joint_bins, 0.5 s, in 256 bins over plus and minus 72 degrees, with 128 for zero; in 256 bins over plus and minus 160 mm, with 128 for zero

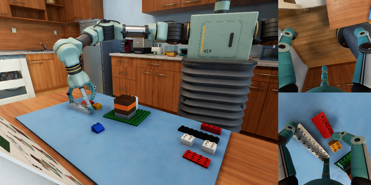R joints 101 70 -122 75 -107 102 46, 394 -554 791, -27 8 -96, -21 97 14, 106, tips 0 -79 146, 25 14 144, -62 44 147. L joints 112 50 -96 95 -118 124 -87, 496 300 1010, 0 0 -100, 0 -100 0, 142, tips 0 82 147, 71 -41 147, -71 -41 147. Torso joints 276. Base. Camera 945 -98 1050, -90 -32 -31, -34 94 0

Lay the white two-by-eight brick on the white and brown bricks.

140 131 127 138 120 140 129 165 129 128 128 128 128 128 127 127 127 128 128 128 128 128 128 128 255 128 128 128 128 128 128 128 128 128 128 128 128 128
